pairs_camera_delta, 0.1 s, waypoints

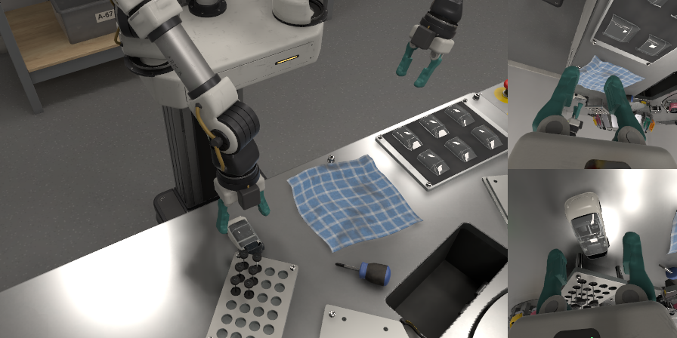R -19 83 901, 7 75 66, 88 -35 31, 66. L 317 -189 1036, -33 80 50, 62 58 -53, 30. Camera 788, 0 -67 -74

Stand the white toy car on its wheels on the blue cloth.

R: position x=-2 y=+7 z=+4 rotation rx=-0.2 ry=+0.1 rz=+0.2 | L: position x=+0 y=+0 z=+0 rotation rx=-0.1 ry=+0.2 rz=-0.1
